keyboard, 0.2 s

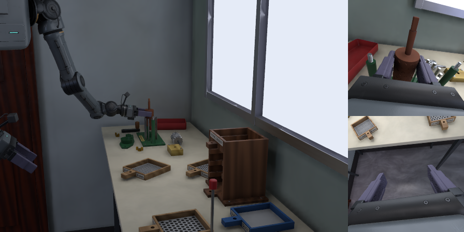R -451 418 1127, 70 67 25, 34 0 -94, 94. L -137 465 2026, 98 14 13, 13 0 -99, 50. Base. Camera 1408, 0 23 97, 100 0 0

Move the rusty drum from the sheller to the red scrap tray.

L> r14 s1 x10
